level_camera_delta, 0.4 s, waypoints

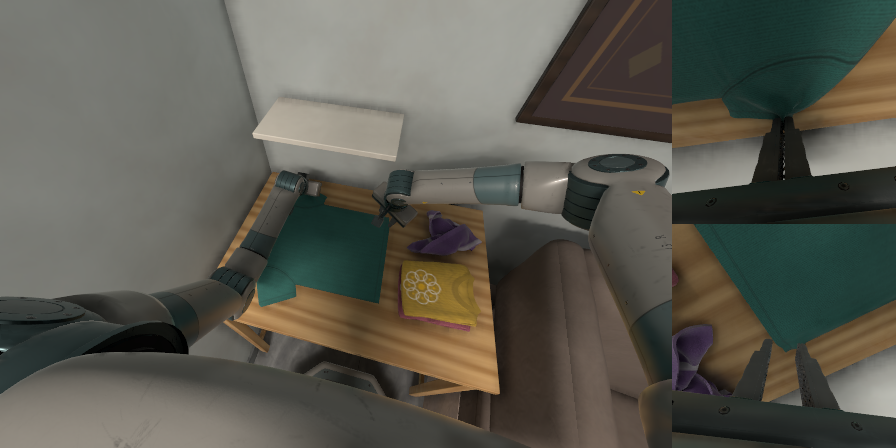R 170 686 510, 5 94 35, -66 -23 72, 32. L -93 739 701, 17 74 65, -97 0 25, 3. Base. Head 14 54. Camera 762, 0 81 58, 100 0 0

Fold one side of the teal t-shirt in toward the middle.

R504508511490525520500 L500500500500500500499 B500500500 E501500
